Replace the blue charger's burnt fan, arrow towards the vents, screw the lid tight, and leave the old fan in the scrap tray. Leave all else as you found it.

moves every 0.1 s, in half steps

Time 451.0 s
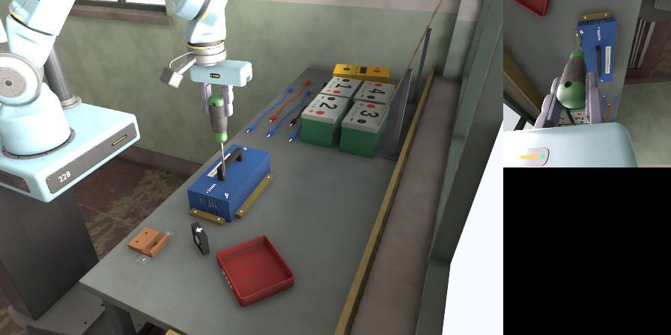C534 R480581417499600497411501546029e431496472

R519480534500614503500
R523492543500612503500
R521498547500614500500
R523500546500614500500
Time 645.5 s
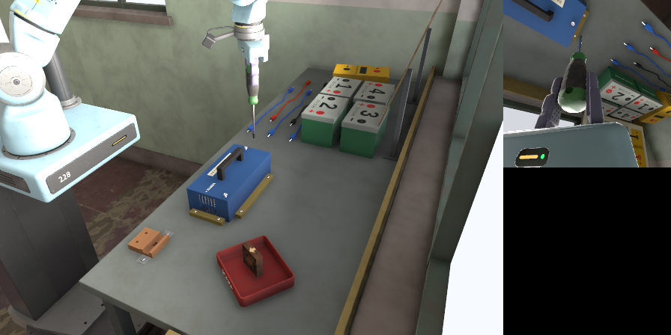C534 R498588471499600500473500596029e428499489

R470498475500396500500e481466446
R473498475500404500500e485478468
R477502477500408500500e489486483
R483506478500408500500e494492489
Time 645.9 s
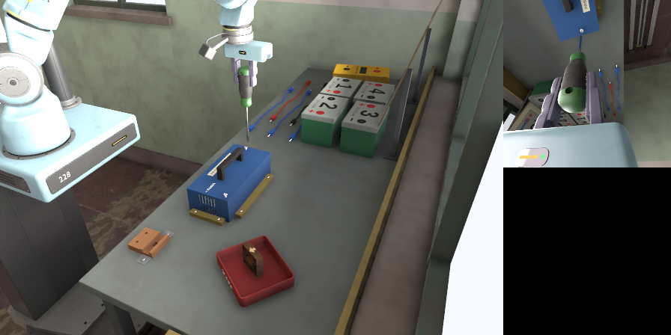C534 R491588465500600499409500542029e424493481

R488508479500412500500e498496491
R492510486500428500500e504502495
R499510493500448500500e504504499
R500506497500472500500e504504499
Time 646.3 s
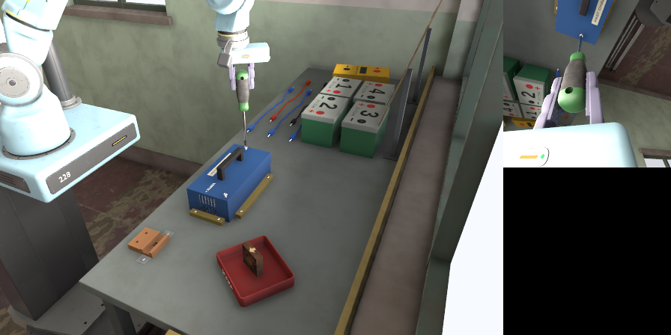C534 R490590462500600499401500489029e424493480

hold
hold
hold
R501502502
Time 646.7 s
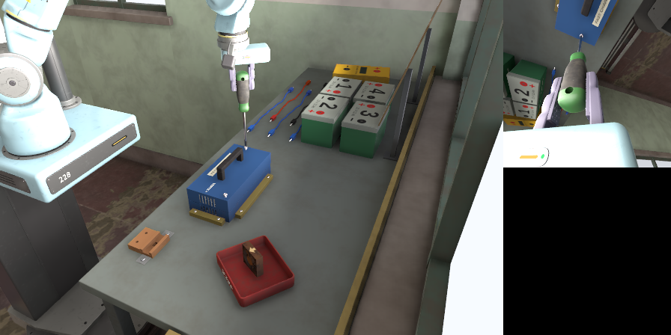C534 R490591462500600499401500485029e424493480

R500506503e506506511
R500514503e508510517
R500518503e511512514
R500514500e509508508
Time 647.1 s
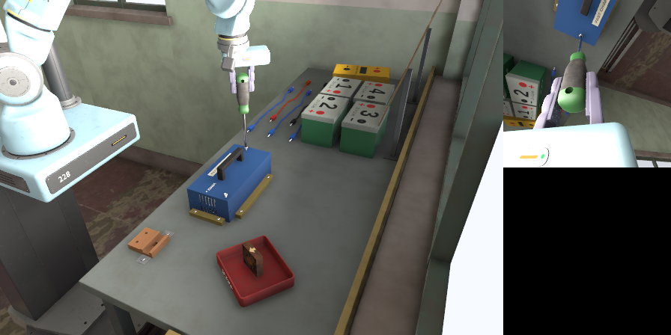C534 R490592462500600499401500485029e425494482

R502514499501506502500e509510511
R501514502501538502500e509524544
R501514512498568501500e510540578
R503514513496552501500e509536567
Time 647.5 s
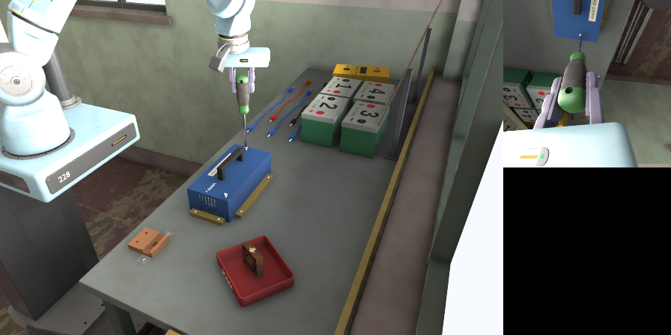C534 R490592463500600500401500512029e426498490

R502514503498518501500e508520529
R500514497e506508505
Re506504501
hold
